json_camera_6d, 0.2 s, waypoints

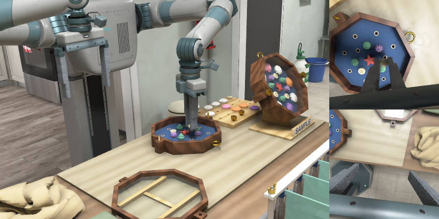R -226 -64 1084, 5 94 34, -69 28 -66, 128. L 91 51 1264, 5 93 35, 41 30 -86, 20. Base. Camera 566, -5 -94 -34
{"right": {"position": [-0.226, -0.064, 1.084], "rotation": [0.718, 0.208, -0.665, -0.695, 0.278, -0.663], "gripper": 0.128}, "left": {"position": [0.091, 0.051, 1.264], "rotation": [0.909, -0.185, 0.374, 0.415, 0.303, -0.858], "gripper": 0.020}, "base": [0.000, 0.000, 0.000]}

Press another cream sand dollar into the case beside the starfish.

{"right": {"position": [-0.225, -0.064, 1.085], "rotation": [0.718, 0.209, -0.664, -0.695, 0.278, -0.663], "gripper": 0.128}, "left": {"position": [0.091, 0.062, 1.265], "rotation": [0.911, -0.181, 0.370, 0.409, 0.297, -0.863], "gripper": 0.011}, "base": [0.000, 0.000, 0.000]}
